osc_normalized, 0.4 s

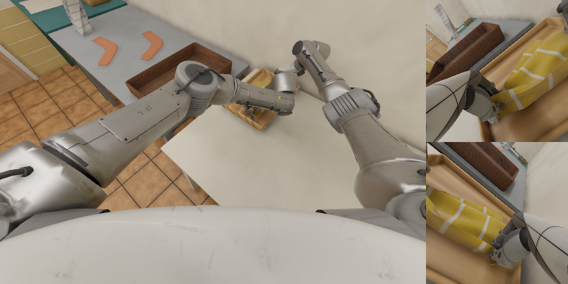R 806 -368 33, -5 -13 -99, 69 71 -13, 0, tips 16 37 134, 24 50 134, 6 51 135, -11 51 131. L 633 -207 33, -8 -10 -99, -71 -70 13, 0, tips 18 -49 132, 26 -65 135, 6 -65 135, -11 -60 131. Base. Head 0 60. Camera 123 -3 619, 49 0 -87, 0 -100 0

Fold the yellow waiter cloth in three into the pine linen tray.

[0.009, -0.008, -0.026, 0.128, -0.091, 0.001, 1.00, 0.000, 0.000, 0.000, 0.000, 0.000, 0.000, 0.000, 0.000, 0.000, 0.000, 0.000, 0.000, -0.001, 0.004, -0.014, 0.063, -0.058, 0.001, 1.00, 0.000, 0.000, 0.000, 0.000, 0.000, 0.000, 0.000, 0.000, 0.000, 0.000, 0.000, 0.000, 0.000, 0.000, 0.000, 0.000, 0.000]
